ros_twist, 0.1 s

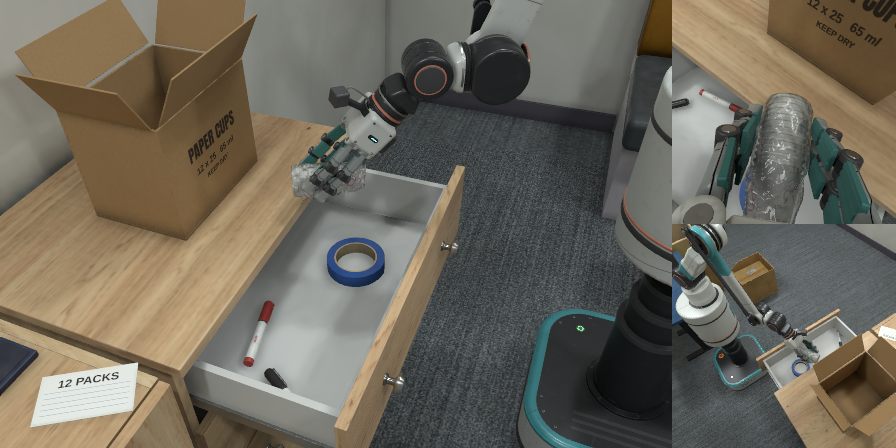R 346 -650 931, 31 -62 -72, -89 -45 1, 55. Camera 1092 -269 1538, -69 -32 -65, -39 92 -4

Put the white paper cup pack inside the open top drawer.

twist: {linear: {x: 0.193, y: 0.097, z: -0.107}, angular: {x: -0.02, y: 0.03, z: 0.65}}
gripper: {position: 0.053}
